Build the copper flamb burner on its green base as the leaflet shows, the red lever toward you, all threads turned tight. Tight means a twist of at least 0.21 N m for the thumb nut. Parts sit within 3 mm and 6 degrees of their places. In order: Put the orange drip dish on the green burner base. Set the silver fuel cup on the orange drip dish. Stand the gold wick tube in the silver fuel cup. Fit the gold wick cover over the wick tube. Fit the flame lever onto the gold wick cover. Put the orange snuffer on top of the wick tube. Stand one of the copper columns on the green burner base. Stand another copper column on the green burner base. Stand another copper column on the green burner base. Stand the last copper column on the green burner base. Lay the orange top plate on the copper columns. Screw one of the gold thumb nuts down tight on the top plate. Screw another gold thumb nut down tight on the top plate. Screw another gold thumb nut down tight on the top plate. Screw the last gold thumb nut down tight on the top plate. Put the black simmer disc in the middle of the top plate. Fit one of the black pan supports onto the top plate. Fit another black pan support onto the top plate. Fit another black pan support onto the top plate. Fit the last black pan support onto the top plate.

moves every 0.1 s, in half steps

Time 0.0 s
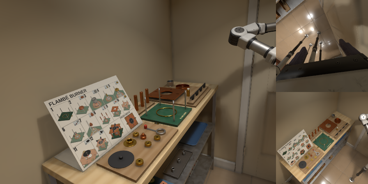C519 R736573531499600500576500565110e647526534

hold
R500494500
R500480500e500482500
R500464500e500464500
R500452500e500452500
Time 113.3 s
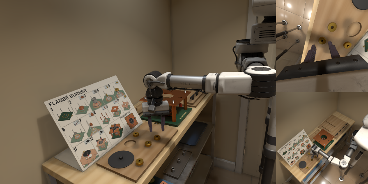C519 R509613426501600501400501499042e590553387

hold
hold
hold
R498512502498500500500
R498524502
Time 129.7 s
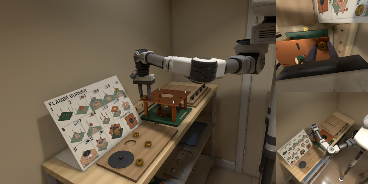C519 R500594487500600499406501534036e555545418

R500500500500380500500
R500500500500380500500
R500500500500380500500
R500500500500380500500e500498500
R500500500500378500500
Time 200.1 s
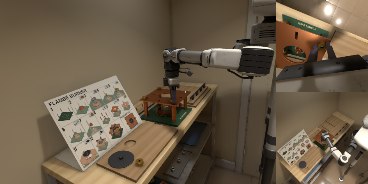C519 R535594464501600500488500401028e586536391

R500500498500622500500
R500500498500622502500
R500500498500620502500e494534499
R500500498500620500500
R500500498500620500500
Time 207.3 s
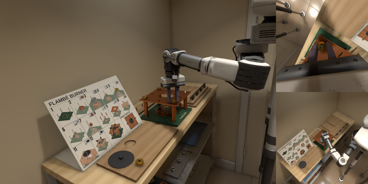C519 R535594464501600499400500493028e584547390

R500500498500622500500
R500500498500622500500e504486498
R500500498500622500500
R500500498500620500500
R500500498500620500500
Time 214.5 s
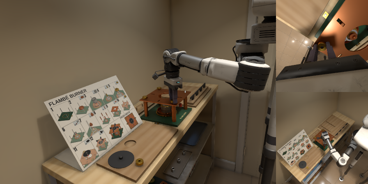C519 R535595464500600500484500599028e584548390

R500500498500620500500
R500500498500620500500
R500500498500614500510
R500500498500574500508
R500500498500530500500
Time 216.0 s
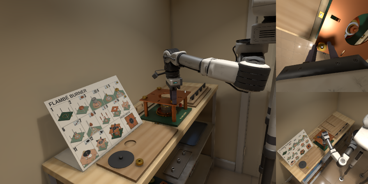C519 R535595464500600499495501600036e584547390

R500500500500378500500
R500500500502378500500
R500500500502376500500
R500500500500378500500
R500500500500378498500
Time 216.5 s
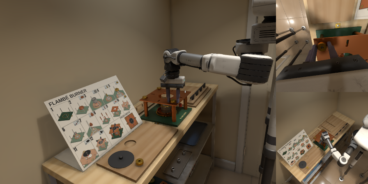C519 R535595464500600499406500534036e585541390

R500500500500378500500
R500500500500378500500e506478501
R500500500500378500500
R500500500500378500500
R500498500500378500500
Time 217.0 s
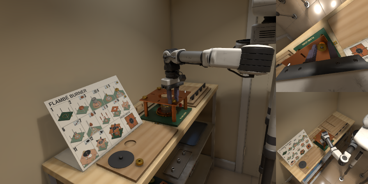C519 R535595464500600499425500433036e587534391

R500498500500378500500
R500500500500378500500
R500502500500378500500e508472503
R500500500500378500500
R500500500500378500500e504484504
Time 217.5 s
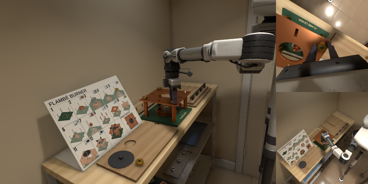C519 R535595464501600500523500403036e588526393

R500500500500386500492e500502500
R500500500500426500500
R500500500500470500500
R500500500500494500500
R500500500500500500492
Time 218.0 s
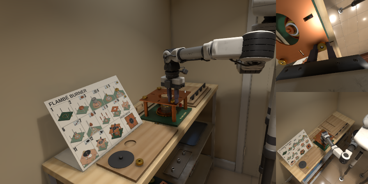C519 R535595464500600500570500429029e588525393

hold
hold
R500500500500500500492
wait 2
R500500500500546500500
R500500500500592500500
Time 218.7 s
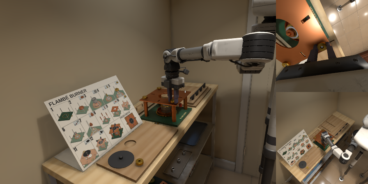C519 R535595464500600500554499416028e588526393

R502500500500618500500
R502500500500620500500
R502500500500620500500
R502500498500620500500e495538493
R502500498500620500500
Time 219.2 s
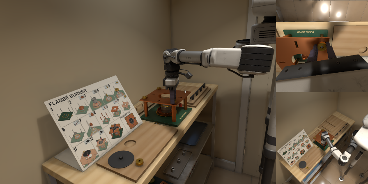C519 R535595464500600500454500411028e586535391

R502500498500620500500
R502500498500618500500
R500500498500618500500
R500500498500620500500
R500500498500620500500
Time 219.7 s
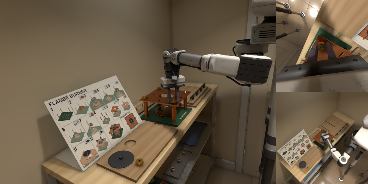C519 R535595464500600500400500495028e585542390

R500500498500620500500
R500500498500620500500
R500500498500620500500
R500500498500618500500
R500500500500620500500
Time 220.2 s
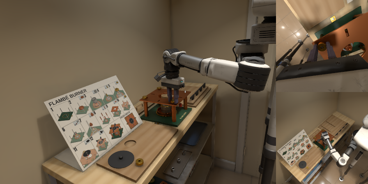C519 R535595464501600500445501584027e584547390

R502500500500622500500
R502500500500620500500e504492496
R502500498500614500500e506482497
R500500498500576500500
hold
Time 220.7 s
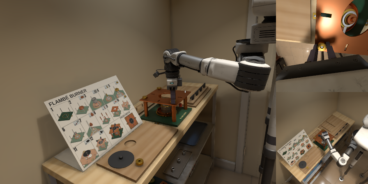C519 R535595464500600500527500596028e584547390

R500500500500506500500
hold
R500500498500500500510
R500500498500500500509
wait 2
R500500500500498500500
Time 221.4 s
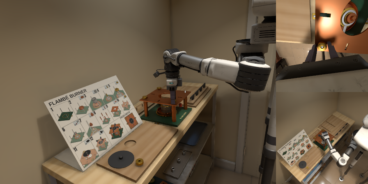C519 R535595464500600500528500596036e584547390

hold
hold
hold
R500480500500500500506
R498462496500496500500
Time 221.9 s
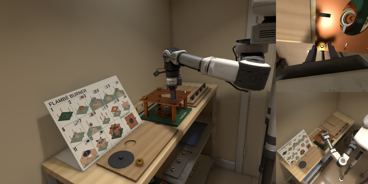C519 R535592464500600500527500596036e584547390

R486452478500482500500
R472458457500460500500
R455474429500436500500
R443492409500416500500
R436508399500406500500
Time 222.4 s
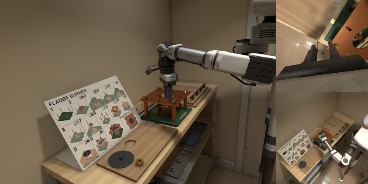C519 R525586448501600500477500597042e589541388

R437516397500406500500
R437524397500406500500
R436528399500406500500
R438532401498408500500
R438536401498410502500
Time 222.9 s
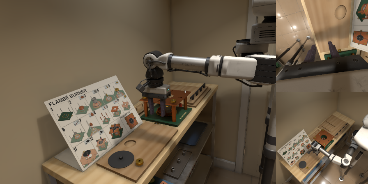C519 R510592422501600500413501549042e591542387

R438538403498410502500
R438542403500410502500
R438546405500410500500
R442552407500414500500
R445556414498420500500
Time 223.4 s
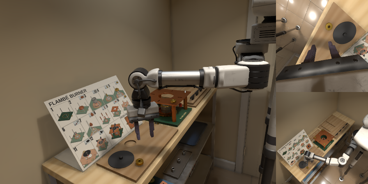C519 R495604398501600501404502473042e585546390

R452558424498428502500
R463552448498450502500
R477542469498472502500
R489524489500488502500
hold
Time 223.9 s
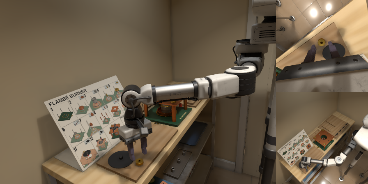C519 R488614388501600500417501444042e578552394

R500502500
hold
R500502502
R502512502
R502524502498500498500
R502532502
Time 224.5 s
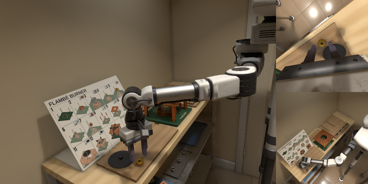C519 R489616388501600500417501444042e578553394

R500532502
R500526502
R500518500
hold
hold
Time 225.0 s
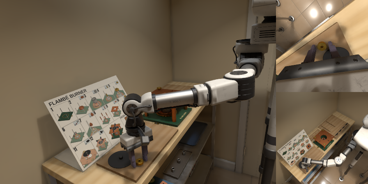C519 R489622388501600499417501444042e577556394

R500500500
R500500500500500500460
R500500500500500500460
R500500500500500500460
R500500500500500500463
hold
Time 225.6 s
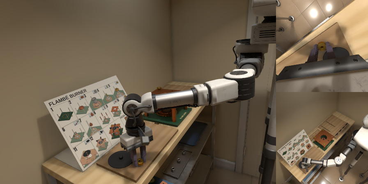C519 R489622388501600499417501444026e577556394

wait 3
R502480504500498500500
R507458511500494500500
R523436533500482500500
R538430558500468500500
R550432580500458500500
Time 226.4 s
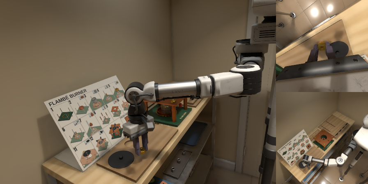C519 R493611394501600499425500434026e582550391

R557440589502452500500
R560448595502448500500e536478482
R562454597502446498500e534480486
R562458599502446498500e525476491
R564460599502446498500e519468496
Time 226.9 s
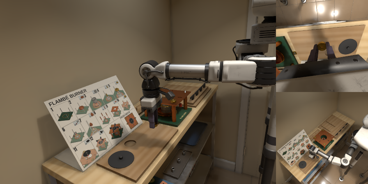C519 R507598418501600499460500408026e591543387

R564462601500446500500
R566466602500444500500
R564468601502444500500
R566470602502444498500
R565472604502444498500
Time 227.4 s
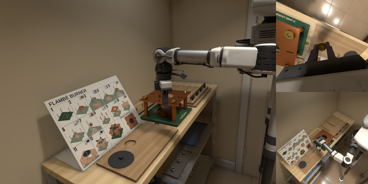C519 R523589443500600499507499400026e594533388

R565474604500444498500
R565478604502444500500
R565480604502444500500
R565482606502442500500e461476530
R565484606500442498500e446490534
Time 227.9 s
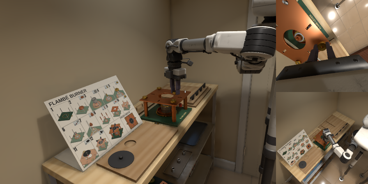C519 R540584469500600499554500416026e588523394

R567490606500444498500e438498538
R565496604500444500500e432494549
R564506599502446500500e430502555
R557518589502450500500e432506557
R540528563500464498500e447506545
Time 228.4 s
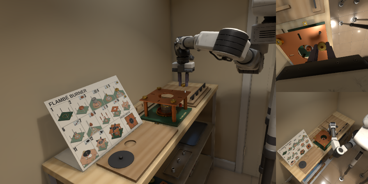C519 R556584494500600499586500450026e571522406

R522530535500478498500
R511522513
hold
hold
hold
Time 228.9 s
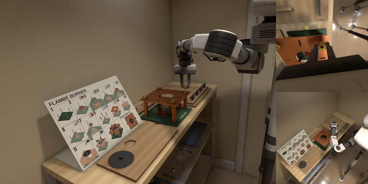C519 R559588499500600499591499458026e567523410

R496506502
R496512502
R496520502
R498524500500500502500
R500520500
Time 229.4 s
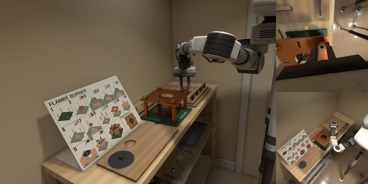C519 R558592499500600499591500458026e566524411

R500514500
hold
hold
R498504502500548500500
R498504502500596500500
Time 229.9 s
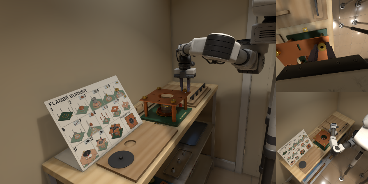C519 R558593499500600499580500441026e566525411

R498504502500622500500
R500504500500624500500e487552495
R500504500500626500500
R500504500500626500500
R500504500500626500500
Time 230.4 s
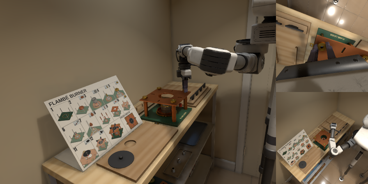C519 R558593499500600500486500401026e563536410

R500504500500626500500
R500504500500626500500
R500504498500624500500
R500504498500624500500e494538503
R498504498498626500500
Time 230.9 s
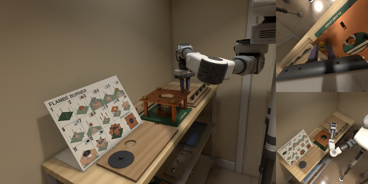C519 R558594500500600500406500466026e561545410

R498504498500626500500e495522506
R498504498500626502500e502498498
R498504498500624502500
R498504498500624502500
R498504498500626502500e502494502
